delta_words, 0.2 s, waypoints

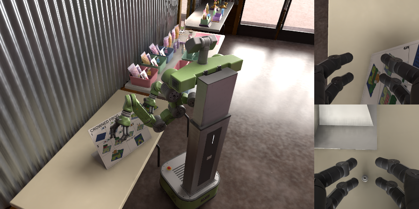R -96 1197 1434, -41 78 -48, -76 0 65, 28, tips 18 -22 147, 18 22 147, -18 22 147, -18 -22 147. L -244 1052 1032, -34 77 -54, -85 -1 52, 43, tips 18 29 146, 18 -30 147, -18 -30 147, -18 30 146. Base. Camera 1279, 0 60 80, 100 -1 0

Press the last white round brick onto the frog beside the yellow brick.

R left 2 down 2 near 8 tipaway 0 open 1t500500500i500500500m500499500r500500501 L right 0 open 1t500500501i500500500m500500500r500500500 B500500500
